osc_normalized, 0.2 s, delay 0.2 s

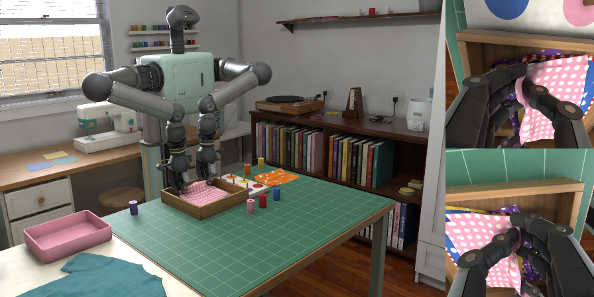R 354 -258 55, -1 5 -100, -100 3 1, 0, tips 0 -9 145, 23 -2 145, 0 7 148, -23 -1 145. L 356 -128 54, 0 -6 -100, 100 -3 0, 0, tips 0 10 145, 23 -1 145, 0 -7 148, -23 3 145. Base. Camera 1536 -1150 624, -70 66 -27, 69 72 -4

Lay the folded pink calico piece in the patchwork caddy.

[-0.008, -0.001, -0.001, 0.000, 0.000, 0.000, 0.55, 0.000, -0.085, 0.009, 0.000, 0.064, 0.000, 0.000, 0.090, -0.002, 0.000, 0.067, -0.003, -0.001, 0.002, 0.000, 0.000, 0.000, 0.000, 0.56, 0.000, 0.085, 0.012, 0.000, -0.076, 0.003, 0.000, -0.089, 0.005, 0.000, -0.070, -0.001, 0.000, 0.000, 0.000]
